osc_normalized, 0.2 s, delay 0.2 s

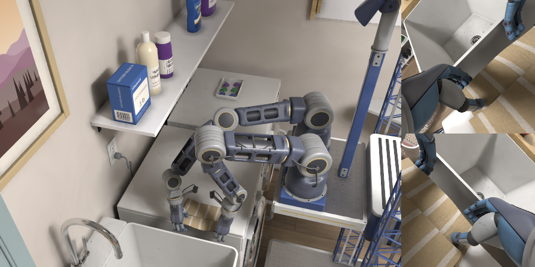R 647 226 3, -20 -31 -93, -12 95 -29, 45, tips 13 10 104, 18 68 105, 3 68 106, -10 68 103. L 499 225 2, 17 -33 -93, -4 -94 33, 43, tips 13 -11 104, 18 -66 105, 3 -67 105, -11 -66 102. Camera 259 1223 1377, 23 -73 -64, -96 -29 -1

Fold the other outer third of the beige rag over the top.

[0.003, -0.007, -0.003, -0.032, 0.003, 0.000, 0.00, 0.006, 0.032, -0.003, 0.000, -0.020, -0.003, 0.000, -0.013, -0.003, 0.000, -0.039, 0.000, 0.000, -0.015, -0.002, -0.033, -0.004, 0.001, 0.06, 0.006, -0.032, -0.003, 0.000, 0.017, 0.003, 0.000, 0.010, 0.000, 0.000, 0.033, 0.000]
